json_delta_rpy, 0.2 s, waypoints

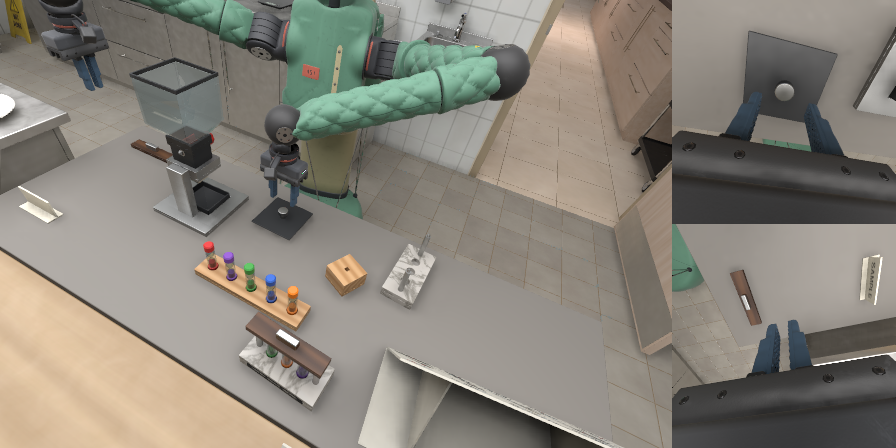R 681 -464 271, 0 0 -100, 97 -25 0, 12. L 727 37 87, 0 0 -100, -28 -96 0, 52. Base. Camera 1384 248 687, -71 -7 -70, -21 97 12

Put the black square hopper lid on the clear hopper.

{"right": {"position": {"x": 0.0, "y": -0.1, "z": 0.0}, "rotation": {"roll": -0.1, "pitch": 0.0, "yaw": 0.0}}, "left": {"position": {"x": -1.1, "y": 0.2, "z": -40.3}}, "base": {"forward": -0.6, "left": -0.3, "turn_left": 0.0}}
